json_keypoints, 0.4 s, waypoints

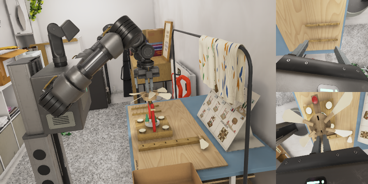R 468 32 1011, 0 1 -100, 100 1 0, 9. L 467 367 931, 0 0 -100, -96 28 0, 88. Base. Camera 349 -1137 1407, 5 95 -32, 99 -8 -11
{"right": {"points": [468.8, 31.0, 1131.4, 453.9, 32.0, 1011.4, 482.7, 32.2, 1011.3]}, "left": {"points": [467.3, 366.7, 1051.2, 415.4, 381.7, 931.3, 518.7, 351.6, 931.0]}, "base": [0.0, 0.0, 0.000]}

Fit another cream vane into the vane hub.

{"right": {"points": [468.6, 32.0, 1120.4, 458.1, 33.1, 1000.4, 478.1, 33.1, 1000.3]}}
